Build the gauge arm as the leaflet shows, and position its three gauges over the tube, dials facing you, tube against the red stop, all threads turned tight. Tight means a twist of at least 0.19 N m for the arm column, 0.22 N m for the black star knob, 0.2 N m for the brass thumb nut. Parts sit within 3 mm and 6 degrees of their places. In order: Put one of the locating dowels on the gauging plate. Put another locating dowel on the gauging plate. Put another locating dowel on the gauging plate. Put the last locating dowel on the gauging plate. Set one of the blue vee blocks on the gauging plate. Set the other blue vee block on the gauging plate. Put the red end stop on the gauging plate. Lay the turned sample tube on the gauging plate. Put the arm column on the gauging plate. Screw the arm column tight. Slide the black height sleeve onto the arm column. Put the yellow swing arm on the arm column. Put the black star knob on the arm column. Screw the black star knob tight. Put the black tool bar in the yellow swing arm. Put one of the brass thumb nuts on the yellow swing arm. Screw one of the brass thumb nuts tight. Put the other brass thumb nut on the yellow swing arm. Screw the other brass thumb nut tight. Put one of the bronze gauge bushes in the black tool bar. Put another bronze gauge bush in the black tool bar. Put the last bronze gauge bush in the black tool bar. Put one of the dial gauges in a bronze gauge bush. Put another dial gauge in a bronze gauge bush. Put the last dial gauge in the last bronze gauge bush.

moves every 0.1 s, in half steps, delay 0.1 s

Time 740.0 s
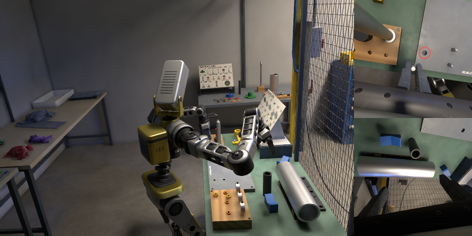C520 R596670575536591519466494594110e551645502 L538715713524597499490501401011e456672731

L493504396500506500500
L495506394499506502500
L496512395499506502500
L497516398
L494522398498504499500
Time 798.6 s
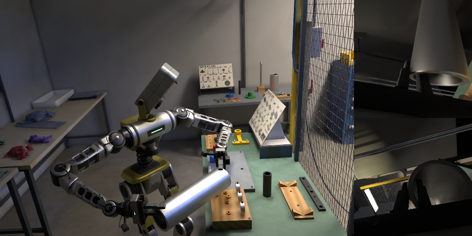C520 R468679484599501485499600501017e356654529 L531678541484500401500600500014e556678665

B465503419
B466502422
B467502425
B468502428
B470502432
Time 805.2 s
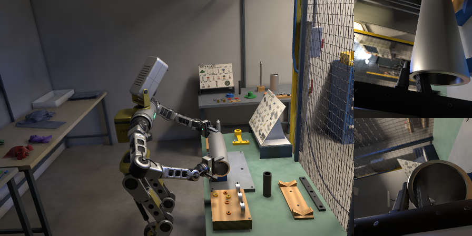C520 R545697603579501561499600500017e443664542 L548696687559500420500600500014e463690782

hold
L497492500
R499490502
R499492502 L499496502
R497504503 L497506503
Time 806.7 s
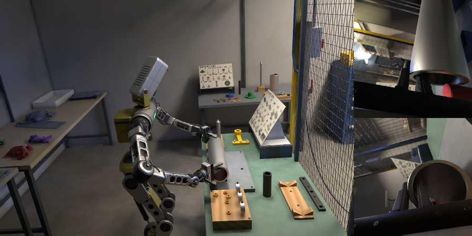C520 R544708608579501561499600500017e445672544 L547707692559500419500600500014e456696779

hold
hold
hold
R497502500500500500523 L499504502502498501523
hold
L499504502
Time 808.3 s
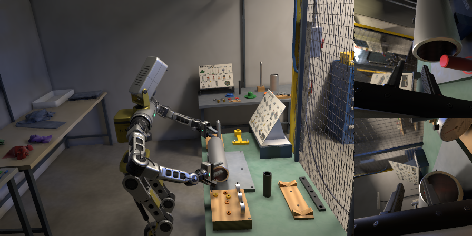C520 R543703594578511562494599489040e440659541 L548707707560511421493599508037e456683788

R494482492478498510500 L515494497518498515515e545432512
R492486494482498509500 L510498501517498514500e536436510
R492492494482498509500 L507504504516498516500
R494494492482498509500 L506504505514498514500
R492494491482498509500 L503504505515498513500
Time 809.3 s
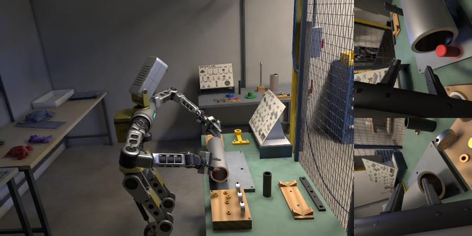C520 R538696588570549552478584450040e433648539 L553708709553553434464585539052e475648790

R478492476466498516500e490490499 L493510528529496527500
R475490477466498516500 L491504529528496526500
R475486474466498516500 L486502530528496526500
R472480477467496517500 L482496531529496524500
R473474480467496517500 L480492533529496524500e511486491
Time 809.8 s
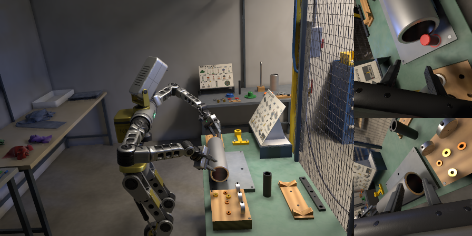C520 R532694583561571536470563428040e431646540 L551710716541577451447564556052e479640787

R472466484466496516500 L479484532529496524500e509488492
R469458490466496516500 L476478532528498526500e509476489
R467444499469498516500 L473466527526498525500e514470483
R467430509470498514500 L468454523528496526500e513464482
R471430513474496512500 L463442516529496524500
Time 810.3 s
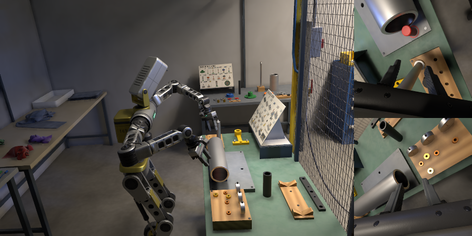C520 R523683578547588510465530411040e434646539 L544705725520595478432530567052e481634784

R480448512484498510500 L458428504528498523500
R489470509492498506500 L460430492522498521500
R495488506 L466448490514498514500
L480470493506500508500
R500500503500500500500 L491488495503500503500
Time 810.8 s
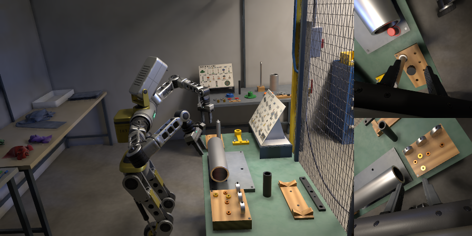C520 R518671580541591498465514408040e444648540 L534688726502600500427501569052e484624779

L498498499502500501500
hold
L500500500
B504500498
B516500493
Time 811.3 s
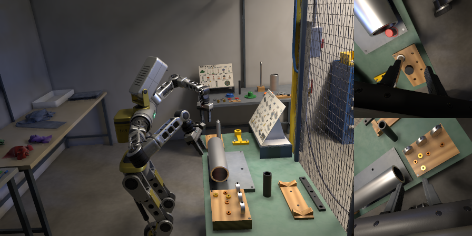C520 R518671581541591498465514408040e444649540 L533687726500600501427499569052e484623778

B532500487
B545499482
B549499481
B544499483
B532500487
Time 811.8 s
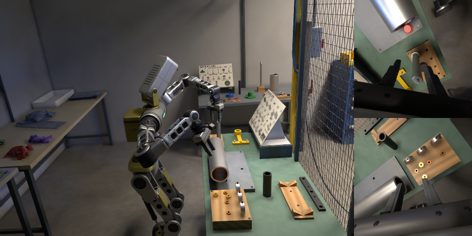C520 R532671575541591496460514409040e455649538 L553687719500600501431499572052e507623773

B515500493
hold
hold
hold
hold
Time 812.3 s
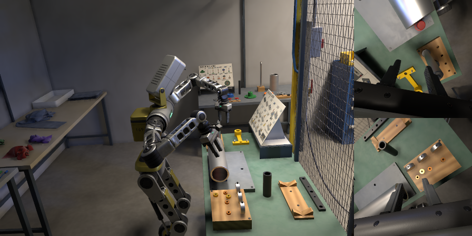C520 R537671572541591495458514410040e460649537 L562686715500600501433499574052e518623771

hold
hold
hold
hold
L495498512
L488494527
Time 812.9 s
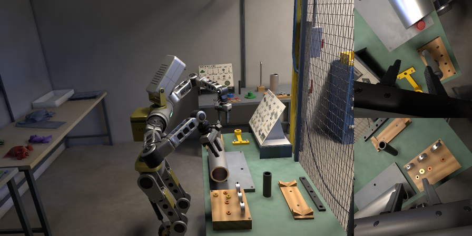C520 R537671572541591495458514410040e460649537 L562687715500600501433499574052e518623771

L479488547
L473486563
L472494568
L473504561
L484514538
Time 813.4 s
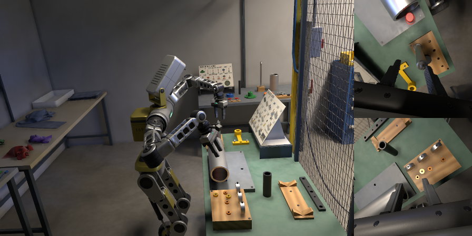C520 R537671572541591495458514410040e460649537 L557684728500600501433500574052e508627781

L493520518
L498516506
hold
hold
hold
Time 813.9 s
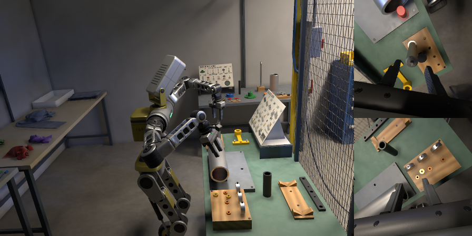C520 R537671572541591495458514410040e460649537 L554688734500600501433499574052e504630785

L503516497
L502534494497500500500
L501550496
L500558500
L500548500
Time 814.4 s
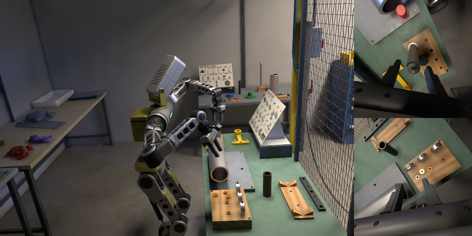C520 R537671572541591495458514410040e460649537 L555696733500600500433500574052e505632785

L500530500
L500512500
L500504500
hold
hold
hold
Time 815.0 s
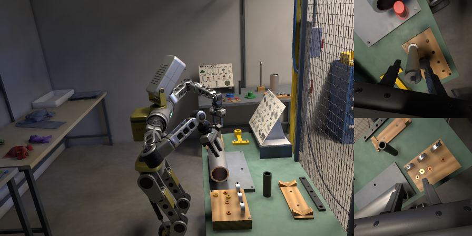C520 R537671572541591495458514410040e460649537 L555702733500600500433500574052e506634785

L502500501502500501465
hold
hold
hold
L500496500
L500482500
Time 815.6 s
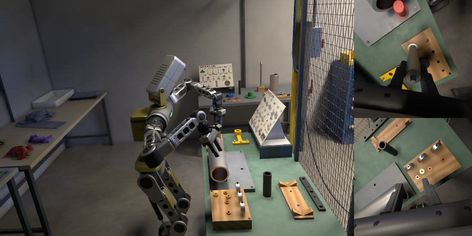C520 R537671572541591495458514410040e460649537 L555702733500600500433500574030e506634784

L501464496
L507450472500496500500
L515448445501488498500
L525456417500482497500
L528474401498476499500
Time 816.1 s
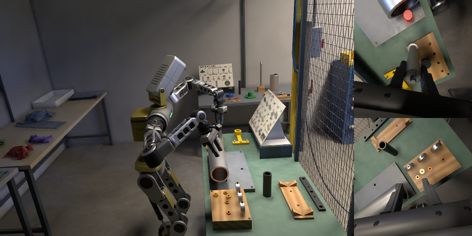C520 R538671572541591495458514410040e460649537 L557694725499600501428499570030e510631781

L529490394498470499500
L529496397500466500500
L527496405501464498500
L525494411500462497500
L524494416498462499500
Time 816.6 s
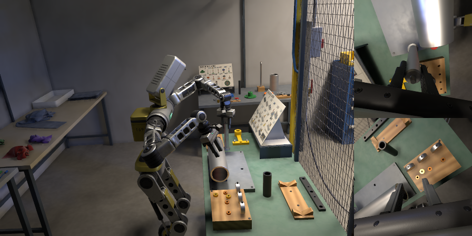C520 R538671572541591495458514410040e460649537 L565693698499600501411499545030e527624761

L524494416498462499500
L522496414500462500500e529492415
L525496411501462498500e526496410
L527496402500464497500e524502400
L529496397498468499500e518508395
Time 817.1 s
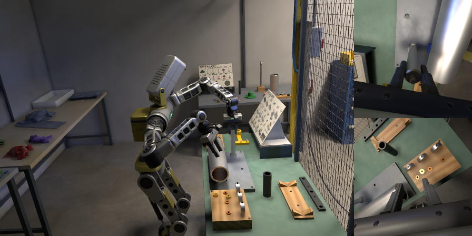C520 R538671572541591495458514410040e460649537 L571694677499600501401499514030e537624738

L529494397498474499500
L525496404500480497500
L520494426500486497500
L513494453500492500500
L508492481500496500500
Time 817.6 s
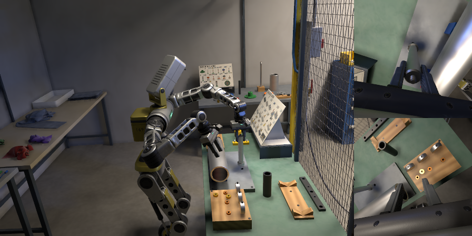C520 R538671572541591495458514411040e460649537 L579695650499600500400499490030e539628711

hold
hold
L499492502
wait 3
L497490500
hold
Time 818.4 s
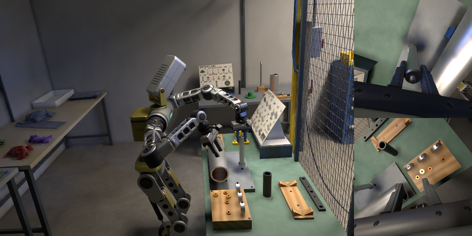C520 R538671572541591495458514410040e460649537 L579695648499600500401499489030e539630707

hold
hold
L500504500
L499516502
L499518502
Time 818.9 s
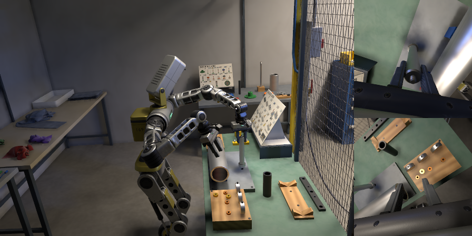C520 R538671572541591495458514410040e460649537 L579696648500600500401500489030e539630707

L499512502
L500504500
L500496500500500497500
hold
hold
L500494500500542500500
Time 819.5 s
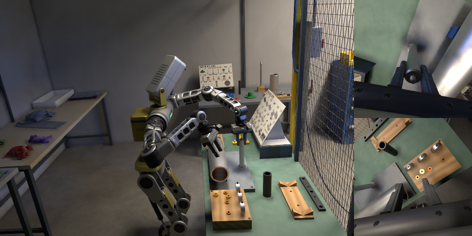C520 R538671572541591495458514410040e460649537 L579700648500600500401500489030e540632707

L500494500500586500500
L500494500500602500500
L500494500500602500500
L500494500500602500500
L500494500500604500500
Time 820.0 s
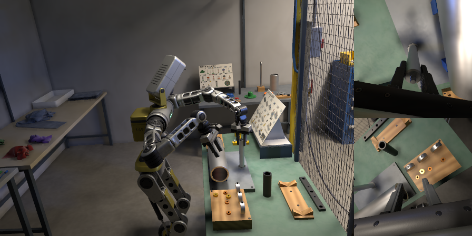C520 R538671572541591495458514410040e460649537 L579700648500600500423500564030e540634708

L499494502500604500500
L497494500500602500500
L497494500500602500500
L497494500500604500500
L497494500500604500500
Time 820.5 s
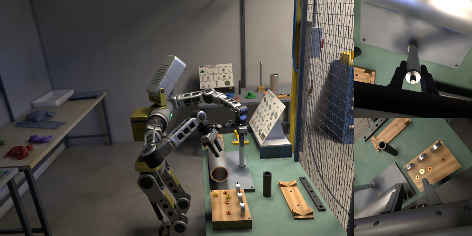C520 R538671572541591495458514410040e460649537 L579700648500600500509500600030e541636709

L499494502500602500500
L499494502500602500500
L499494502500602500500
L497494503500602500500
L497494503500602500500
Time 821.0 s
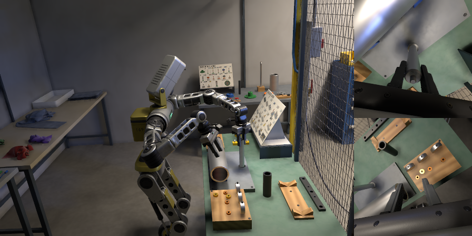C520 R538671572541591495458514410040e460649537 L579700648500600500587500549030e541639709

L497494503500604500500
L497494503501604498500
L497494503501602498500
L499494502501602498500e500498500
L500494503501604498500
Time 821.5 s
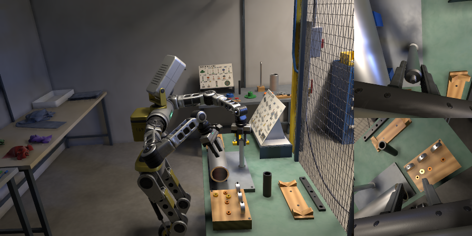C520 R538671572541591495458514410040e460649537 L579700648500600500590500456030e541640710

L500494503501604498500
L500494503501602498500
L500494503501602498500
L500494503501602498500
L500494503501602498500
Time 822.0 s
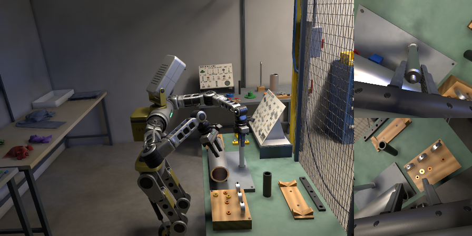C520 R538671572541591495458514410040e460648537 L579700648500600500515500401030e541641710

L500494503501604498500
L500494503501596498500
L502490501501560498500
L502488501
hold
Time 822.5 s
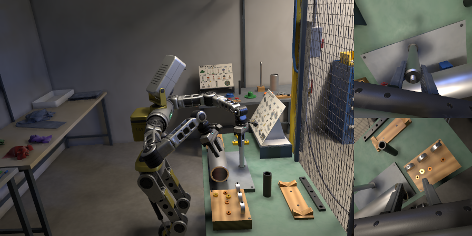C520 R538671572541591495458514410040e460648537 L579700648500600500443500418030e542642710

L500486503501500498500
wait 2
L502494501501484498514
L500494500501466498512
L497498500500436500500
L497506500500408500500e499490502
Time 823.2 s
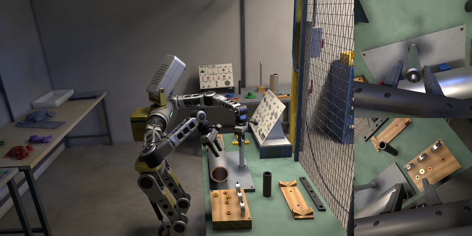C520 R538671572541591495458514410040e460648537 L580699648500600500450500414042e542642710

L500506500500396500500
L498502499500394500500
L500502500500392500500
L500502500500392500500
L500500500500394500500
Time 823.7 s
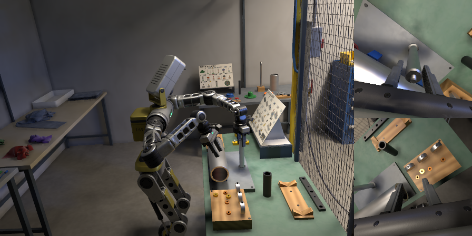C520 R537671572541591495458514410040e460648537 L579700648500600501544500410042e541640709

L500500500498394499500
L500500500498394499500
L500500500500394500500
L500500500500394500500
L500500500500394500500
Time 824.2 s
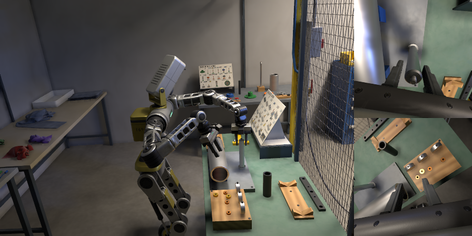C520 R537671572541591495458514410040e460648537 L579700648500600500599500489042e541639709

L500500500500392500500
L500500500500392500500
L500500500498394499500
L500500500498394499500
L500498500500394500500e497486497
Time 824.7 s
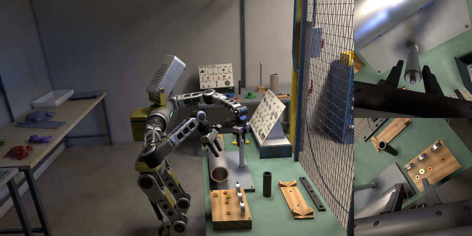C520 R537671572541591495458514410040e460648537 L579700648500600500570500571042e541638709

L500498500500394500500
L500500500500394500500
L500502500500394500500
L500500500500394500500
L498498499500394500500
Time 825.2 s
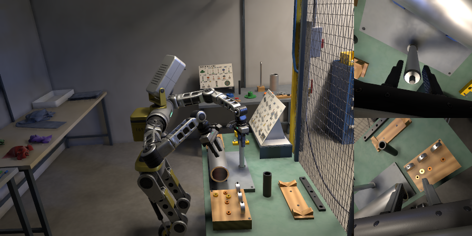C520 R537671572541591495458514410040e460648537 L579700648500600500478500597042e541636709

L500500500500394500500
L500500500500392500500
L500500500500392500500
L500500500500402500500
L500498500498438499500
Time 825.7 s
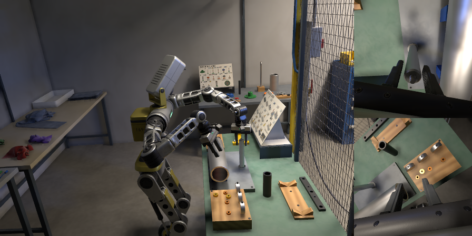C520 R537671572541591495458514410040e460648537 L579700648500600500403500523042e540634708

hold
hold
hold
hold
hold
L500502500502514501475
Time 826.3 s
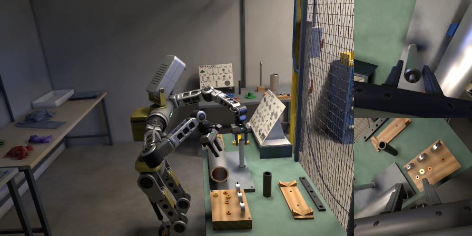C520 R537671572541591495458514410040e460648537 L579700648501600500400501496042e540633708

L500502500502534501500
L500500500500564500500
L498500499500592500500
L498500499500606500500
L498500499500608500500
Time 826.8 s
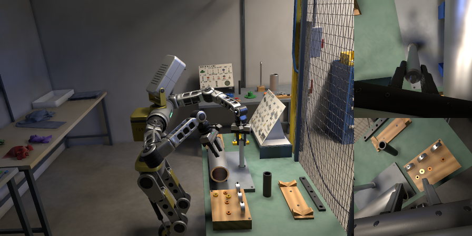C520 R538671572541591495458514410040e460648537 L579700648500600500413500550030e540634708

L497500500500608500500
L497500500500608500500
L497500500500608500500
L497500500500608500500
L497500500502608501500e498500499
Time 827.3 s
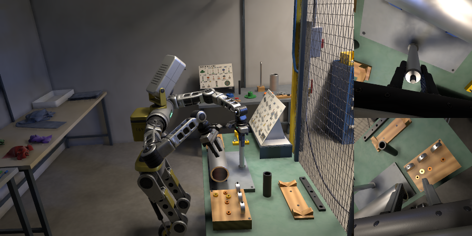C520 R538671572541591495458514410040e460648537 L579700648500600500497500600030e541637709

L497500500502608501500
L497500503502608501500
L497500503500608500500
L497500503500608500500
L497500503500608500500
